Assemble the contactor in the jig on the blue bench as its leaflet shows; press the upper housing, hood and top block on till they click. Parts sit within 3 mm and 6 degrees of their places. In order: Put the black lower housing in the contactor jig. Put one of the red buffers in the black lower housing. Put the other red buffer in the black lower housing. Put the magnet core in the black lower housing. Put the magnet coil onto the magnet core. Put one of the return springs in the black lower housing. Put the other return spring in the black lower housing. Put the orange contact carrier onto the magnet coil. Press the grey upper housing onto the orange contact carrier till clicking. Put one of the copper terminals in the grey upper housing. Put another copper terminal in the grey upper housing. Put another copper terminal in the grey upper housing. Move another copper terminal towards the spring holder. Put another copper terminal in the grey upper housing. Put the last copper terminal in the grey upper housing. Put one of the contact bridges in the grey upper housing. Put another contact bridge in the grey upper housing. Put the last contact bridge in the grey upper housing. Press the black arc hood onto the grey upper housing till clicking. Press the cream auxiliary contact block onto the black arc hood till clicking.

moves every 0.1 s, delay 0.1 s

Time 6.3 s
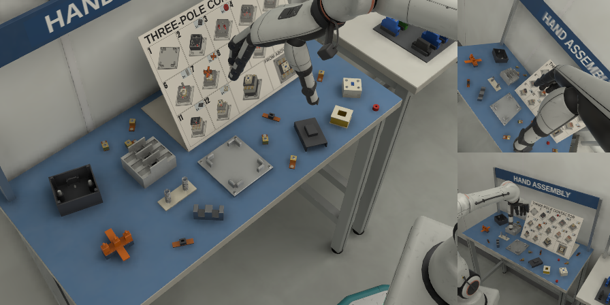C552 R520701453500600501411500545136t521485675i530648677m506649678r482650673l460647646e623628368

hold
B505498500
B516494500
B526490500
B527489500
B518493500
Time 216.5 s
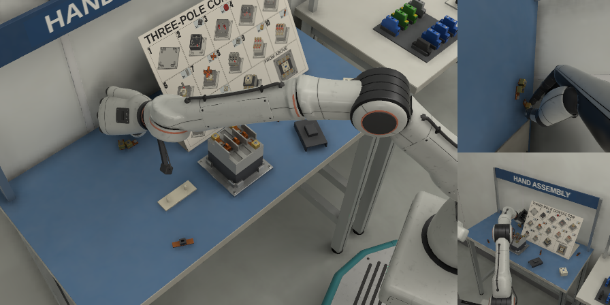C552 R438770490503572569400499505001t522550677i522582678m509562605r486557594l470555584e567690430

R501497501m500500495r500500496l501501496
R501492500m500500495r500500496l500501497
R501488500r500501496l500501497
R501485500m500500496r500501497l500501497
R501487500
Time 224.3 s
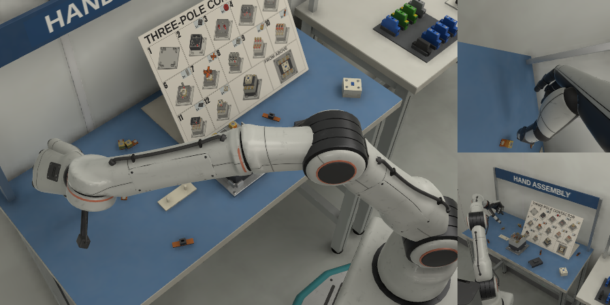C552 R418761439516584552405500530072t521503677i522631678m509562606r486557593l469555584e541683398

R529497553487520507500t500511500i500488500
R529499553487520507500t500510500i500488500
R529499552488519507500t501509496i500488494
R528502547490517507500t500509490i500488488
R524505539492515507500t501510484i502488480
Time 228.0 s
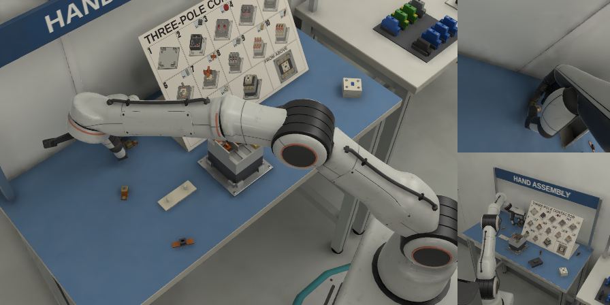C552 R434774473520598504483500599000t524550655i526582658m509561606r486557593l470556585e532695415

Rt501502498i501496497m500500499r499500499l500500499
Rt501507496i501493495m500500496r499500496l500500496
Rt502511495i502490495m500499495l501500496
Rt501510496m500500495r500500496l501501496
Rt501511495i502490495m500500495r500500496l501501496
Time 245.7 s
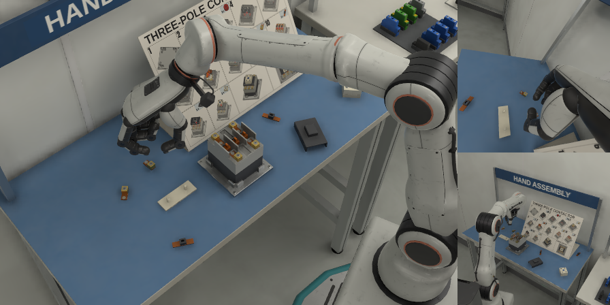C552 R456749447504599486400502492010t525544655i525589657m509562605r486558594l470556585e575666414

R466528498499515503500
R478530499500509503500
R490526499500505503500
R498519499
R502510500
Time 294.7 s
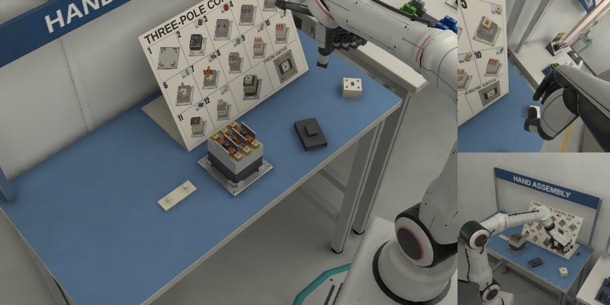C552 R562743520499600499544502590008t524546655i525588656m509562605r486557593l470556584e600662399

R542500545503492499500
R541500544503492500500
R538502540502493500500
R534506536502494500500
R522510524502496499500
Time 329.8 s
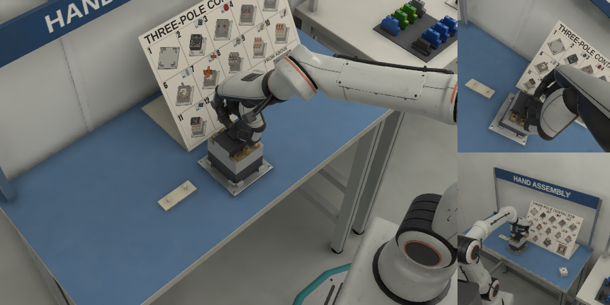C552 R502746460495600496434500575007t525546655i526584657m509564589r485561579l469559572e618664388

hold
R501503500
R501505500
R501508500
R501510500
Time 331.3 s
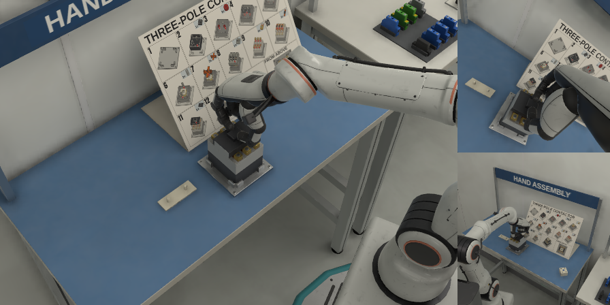C552 R503747459495600496434500575007t525546655i526585657m509564589r485561579l469559572e618664388

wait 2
Rt501506497i501494497
Rt500500499i500500499
Rt500499500i500501500
Rt500498500i500502500
Rt500498500i500504501
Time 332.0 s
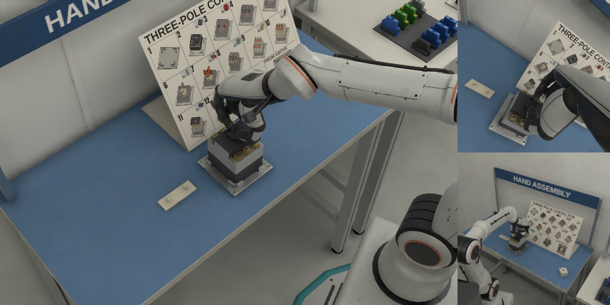C552 R502745460495600496434499575008t525545655i526584657m509564589r485561579l469559572e619664388

Rt500495500i499507500m500499505r500498503l501498503
Rt499494499i498508499m500499508r500499505l500498504
Rt499496499m500499508r500497510l501497508
Rm500500508l500500506
Rm500499507r500500505l501499503
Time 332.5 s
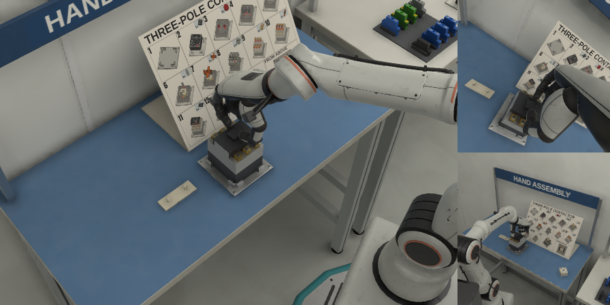C552 R502746460495600496434500575018t524539655i524593656m509563597r486559585l469557576e618664388

Rm500499506r500500503l501500502
Rm500499504r500500503l501500502
R500497500r500499504l501500502
R500493500501500499500l500500502
R500491499502500497500l500500502
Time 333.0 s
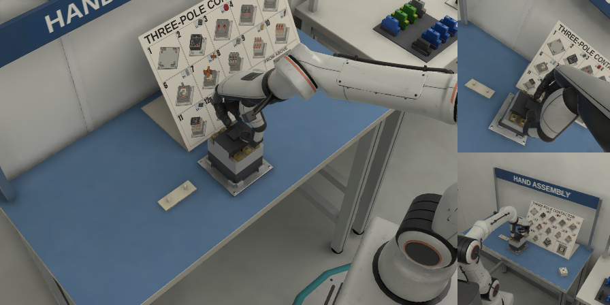C552 R502746460495600496434500575018t524539654i524594656m509561605r486558592l469557582e618664388

R499492499504500496500l500500502
R499495499503500497500l501499501
R500498500l501499501
hold
hold
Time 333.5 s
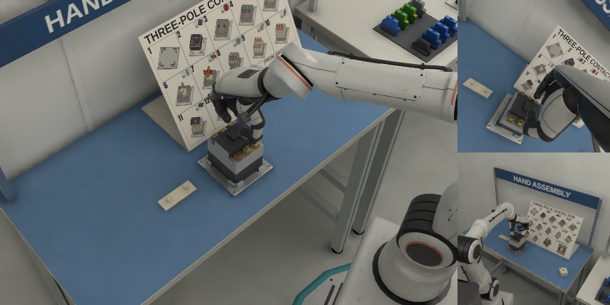C552 R502742459499600500434500575018t524539654i524594656m509561605r486557594l470555584e618664389

Rt500500502i499502503
Rt501491511i498512513
Rt499472521i496532521
Rt500460520i498545516
Rt498458510i500538506
Rt498473501i501518500
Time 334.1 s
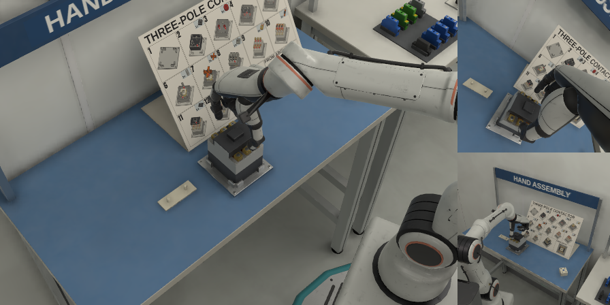C552 R502742460499600500434500575072t523505677i520635678m509561605r486557594l470555584e618664389

Ri501507499
Rt499495498
hold
R504498503500501500500t500507501i500495501
R510496507500503500500t500514502i500489502
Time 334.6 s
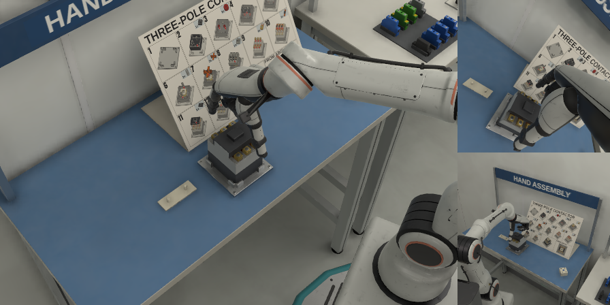C552 R503742460499600500434500575098t522485675i522648676m509561605r486557594l470555584e618664389

R520498516500506500500t500514501i500484501
R533502526500510500500t500511500i500486501
R543506533500513500500t500509500i500488500
R547508537501514499500t500512500i500488500
R549509539501515499500t500512500i500489500
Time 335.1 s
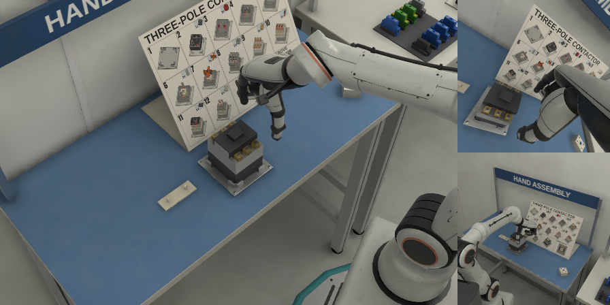C552 R518743472498600500447500585068t522505677i522626678m509561605r486557594l470555584e621666383

R550509539501515499500t500510500i500489500
R550509538501515498500t500509500i500488500
R549509538501515498500t500509500i500490500
R550510539501515498500t500509500i500495500
R550510539501515498500t500501500i500497500
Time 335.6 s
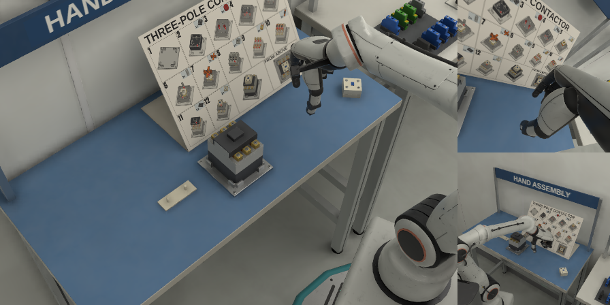C552 R545748493498600499472500596043t522521677i522609678m509561605r486557594l470555584e615666377

R550509539502516498500t500508499i500488499m500500497r500500497l500500498
R550509539502516498500t500502500i500499500m500501500r500499500l500500501
R547510537501514498500t500508499i500494499m500500499r500500499l500500499
R544513535501513498500t500499500i500506500m500500502r500500501l501500501
R534515526502511498500
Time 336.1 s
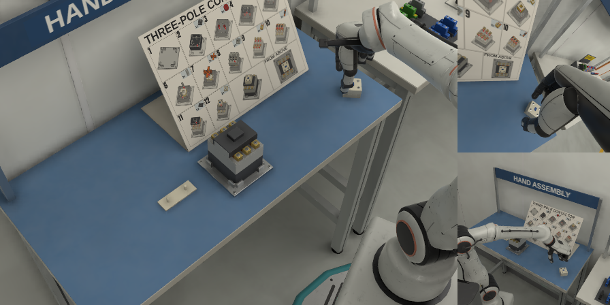C552 R571754514498600499499501600032t522528676i522602678m509562604r486557593l469555584e604663384

R519516514502506498500r500500501
R507512506
R502506502501501499500
hold
hold
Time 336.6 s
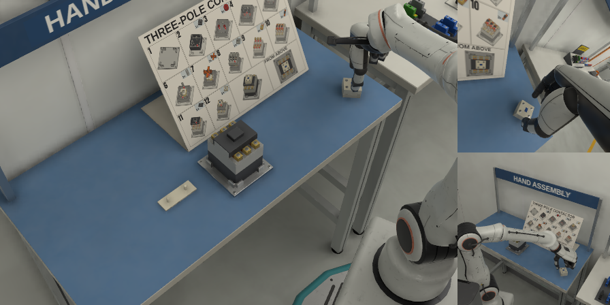C552 R578759520499600500508500600037t522526676i522607678m509562605r486557594l470555584e602662391

hold
R500505499
R500511498
R500514499
R499513500
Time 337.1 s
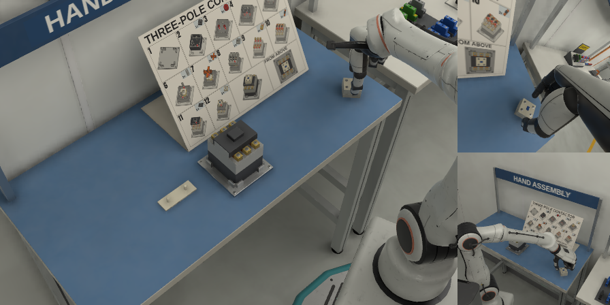C552 R579763519500600500508500600037t522526676i522607678m509562605r486557594l470555584e602662391

R500512500
R500510499
R500506499
hold
hold
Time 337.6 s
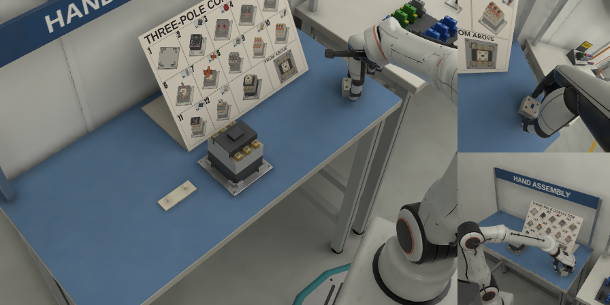C552 R578768519499600500508500600037t522526676i522607678m509562605r486557594l470555584e601662394

Rt500503500i500498500
Rt500505500i500496500
Rt500505500
Rt500504500i500496500
Rt500504500i500496500
hold
Rt500503500i500496500
Rt500503500i500496500
Rt500503500i499496500
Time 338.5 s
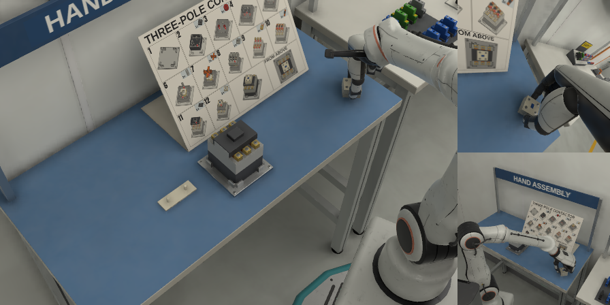C552 R578768519500600500508500600024t521535676i522599678m509562605r486557594l470555584e601662394

Rt500504500i499501500
Rt500505499i500495499r500500499
Rt501516496i502483496m500500496r500501496l500501497
Rt502526493i504471492m500499495r500500496l501500496
Rt502528492i504470491r500500496l501501496
Rt502530491i504470490m500500495r500500496l501501496
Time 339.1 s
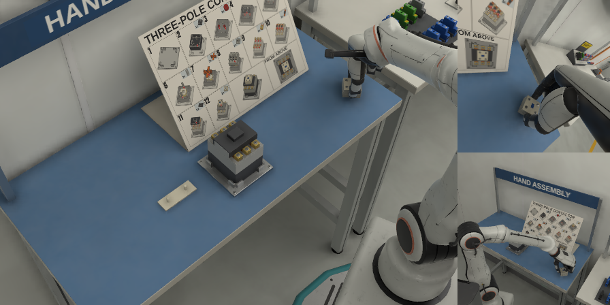C552 R578768519500600500508500600020t522537676i522596678m509561601r486557590l470556581e601662394

R500499500m500500495r500500496
R500497500i505470491r500501496l500501497
R500493500m500500496r500501496l500501497
R500488500m500500496r500501496l500501497
R500486500
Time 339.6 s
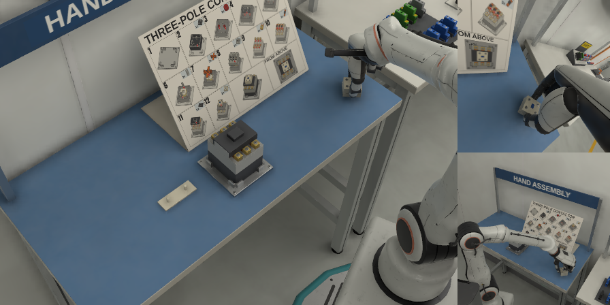C552 R578767519499600500508500600020t521538676i522596678m510561595r486558585l470558577e601662393

R500487500m500501497r499501497l500501497
R500492500
Rm500502498r499502498l500501498
hold
Rm500502498r500502499
R500498499
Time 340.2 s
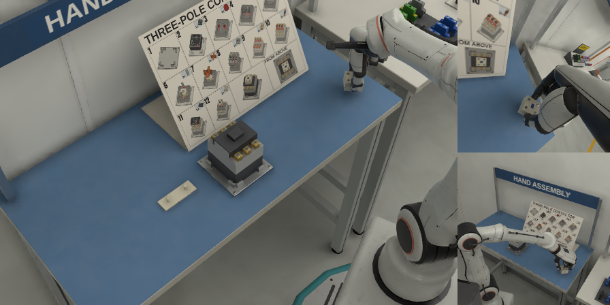C552 R578762520500600501508500600021t521538676i522596678m510563590r485560580l469559573e602662391

R499491499
R496482497500501499500
R485475489500504499500
R472473478500508500500
R462477470500511500500
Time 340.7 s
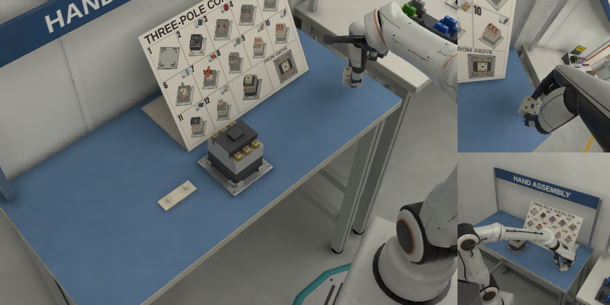C552 R576755517500600501510499599021t521538676i522596678m510564589r486560580l469559572e603662388

R456482466500512500500
R453485464499513500500
R453487463498513500500
R453487463498512501500
R453487463498512501500
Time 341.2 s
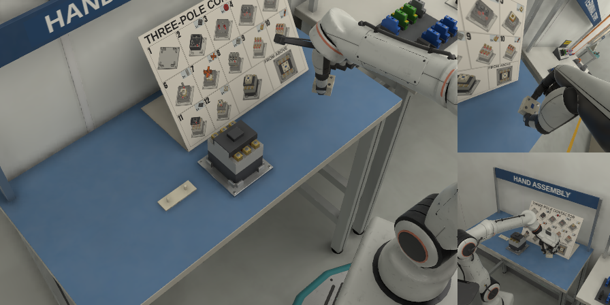C552 R553745499500600503533498594021t521538676i522596678m510564589r486560580l469559572e611663386

R454488464498513500500
R453488464497513500500
R452487463497513501500
R453487463498512501500
R453488463498512501500
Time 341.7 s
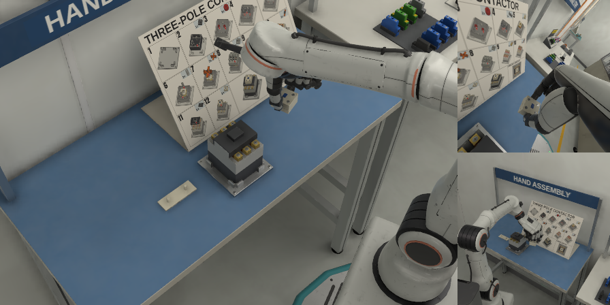C552 R528738479500600503556498583021t521538676i522596678m510564589r486560580l469559572e603662397

R453489463498513501500
R458492467498512500500
R463496471498510500500
R477505482498506501500
R491512492498502501500
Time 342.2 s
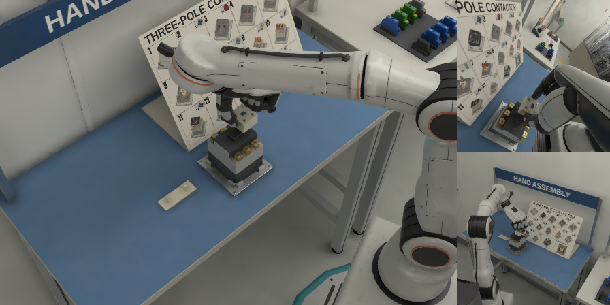C552 R503733459500600503574498568021t521537676i522596678m510564589r486560580l469559572e581664404

R499509498
hold
hold
hold
R501500501499501500500
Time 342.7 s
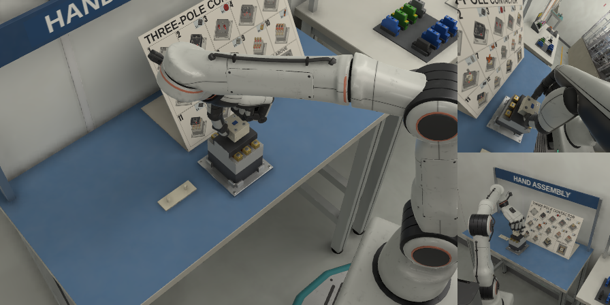C552 R502736458499600502574499567021t521538676i522596678m510564589r486560580l469559572e580664404

R501501502
R501502502
R502502501
hold
R500500500
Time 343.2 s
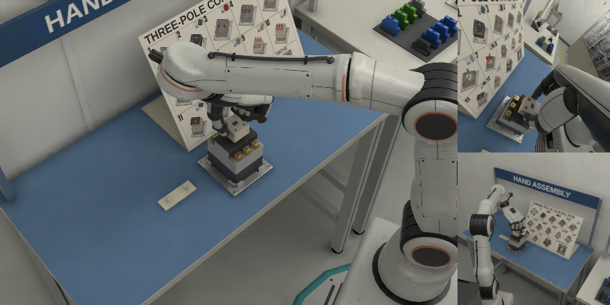C552 R502737459500600501575500566021t521538676i522596678m510564589r486560580l469559572e580664405

hold
R500501499
hold
R502500499
R502500500t504530491r500501499
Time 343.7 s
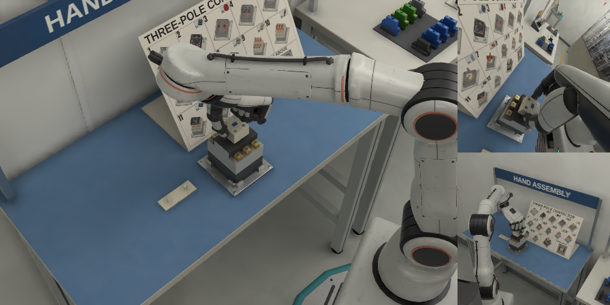C552 R501737458500600501575500566021t521538676i522596678m510564589r486560580l469559572e580664405

R502500501
hold
R501500501
hold
R500501500
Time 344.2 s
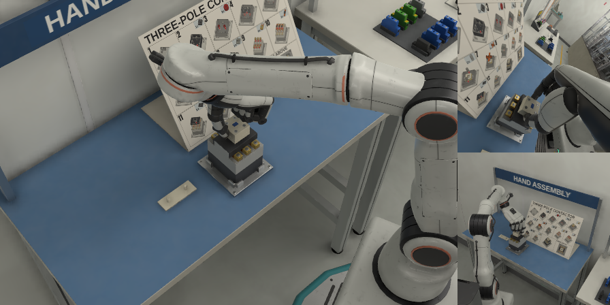C552 R502738459499600501575500566021t521538676i522596678m510564589r486561579l469559572e580664405

R500503499
R501505500
R501503500
hold
hold
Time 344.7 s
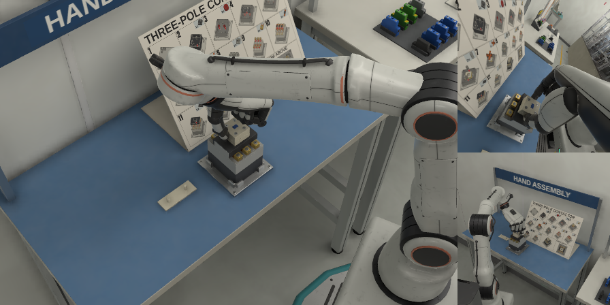C552 R502740459500600501575500566021t521538676i522596678m510564589r486561579l469559572e580664405

hold
R501503500
R501506500
R501509500
R501512500
hold
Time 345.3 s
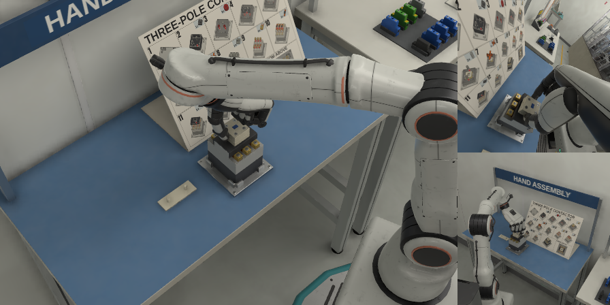C552 R502740458499600501575500566021t521538676i522596678m510564589r486561579l469559572e580664405

hold
R500506500
R500502500
R500499501
R501496501
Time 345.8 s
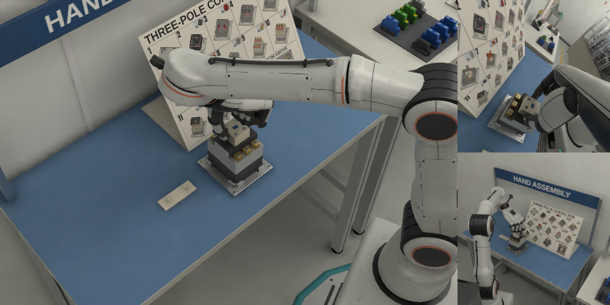C552 R502740458499600501575500566021t521538676i522596678m510564589r486561579l469559572e580664405

R501495500
hold
hold
Rt501516496i502485496
Rt499500500i500499500
Rt500499500i500501500
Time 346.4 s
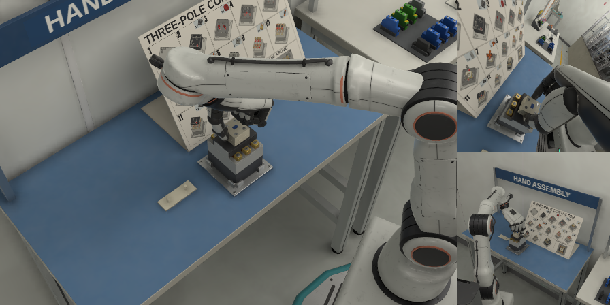C552 R502740458500600501575500566023t521537676i522597678m510564589r486561579l469559572e580664405

Rt500499500i500501500
Rt500499500i500502500
Rt500498500i500502500
Rt500490500i500508500m500498506r500497504l501498504
Rt501486500i500513500m500497510r500496505l500498504
Rt501483500i500517500m500497511r500497509l501497508
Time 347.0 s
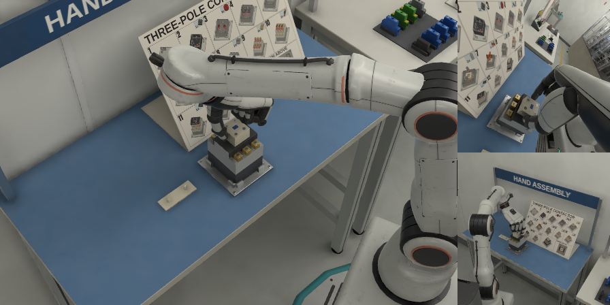C552 R502739458499600501575500566032t521530677i522604678m510563592r486559582l469558574e580664405

Rt501484500i500516500m499500509r500499505l500499505
Rt500489500i500510500m499501506r500500504
Rm499501504r500500503l500500502
Rl501500502
Rm500500502r500500503l501500502
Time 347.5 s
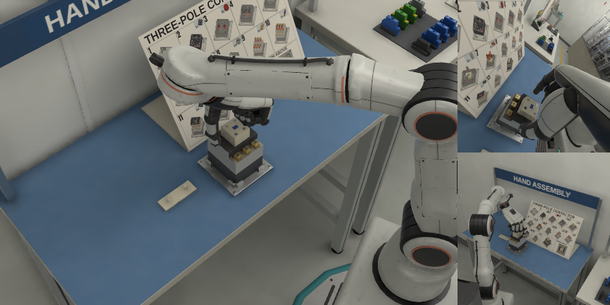C552 R502739458499600501575500566059t522512677i522622678m509562604r486557589l469556580e580664405

R501495500r500500503l501500502
R501487500r500500503l500500502
R501479500
R501473501l500499501
R501469500l501499501
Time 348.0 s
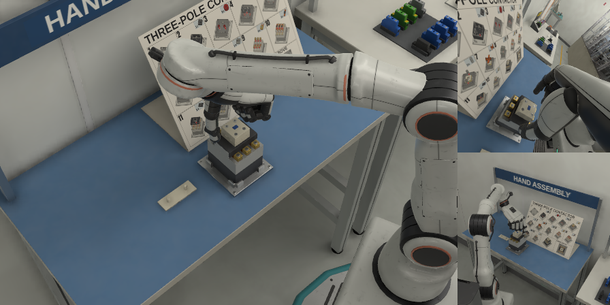C552 R502734458499600501575500566060t521511677i522622678m509562606r486557593l469556584e580664405

R500468500
R500472500
R501478501
R501485501
hold
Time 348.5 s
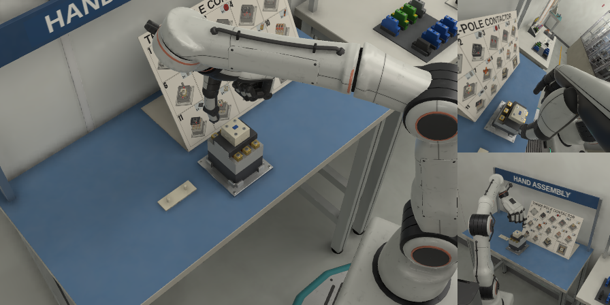C552 R502719458499600501575500566060t521511677i522622678m509562606r486557594l470555585e580664405

R501499500
hold
hold
hold
hold
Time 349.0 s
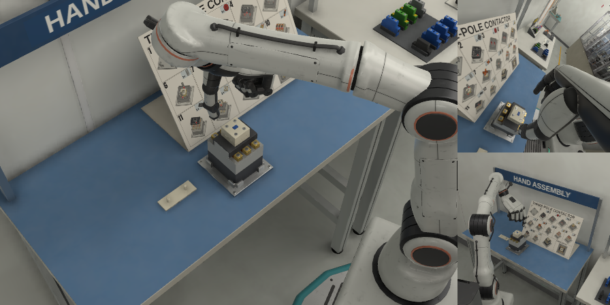C552 R502717459499600501575500566060t521511677i522622678m509562606r486557594l470555585e580664405

hold
hold
hold
hold
hold
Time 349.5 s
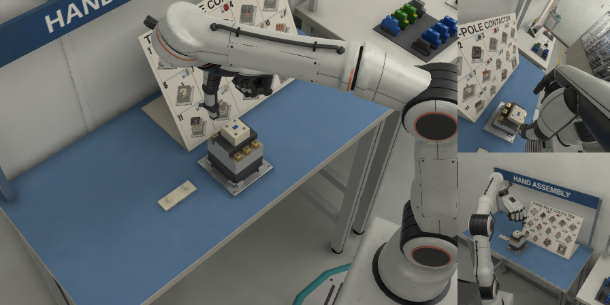C552 R502717459500600501575500566060t521511677i522622678m509562606r486557594l470555585e580664405

done
